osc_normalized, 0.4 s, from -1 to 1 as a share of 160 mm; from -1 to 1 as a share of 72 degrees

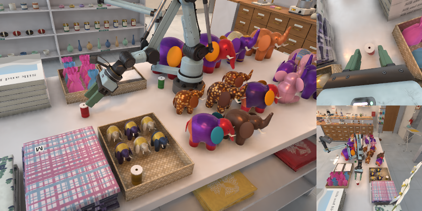R 350 -329 79, 42 -57 -71, -80 -59 0, 51. Camera 955 112 565, -79 -21 -58, -30 95 6

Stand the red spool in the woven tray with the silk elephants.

[0.086, -0.123, -0.188, 0.000, 0.000, 0.000, -0.76]
